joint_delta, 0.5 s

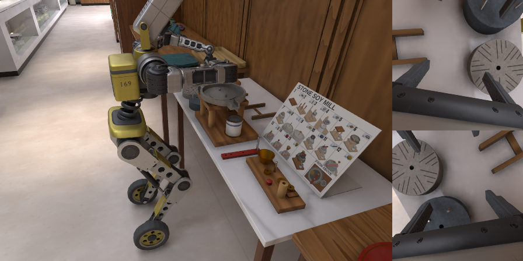R joints 88 -2 -100 84 -97 57 16, 411 167 75, 12 37 -92, 95 -31 0, 110. L joints 92 60 -106 85 -64 74 -89, 453 293 68, -12 -37 -92, -95 31 0, 110. Torso joints 317. Base. Camera -103 -1144 697, 26 80 -54, 95 -31 1

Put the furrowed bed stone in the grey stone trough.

R501499500501499500502500 L500503500503500500500501 B489500533
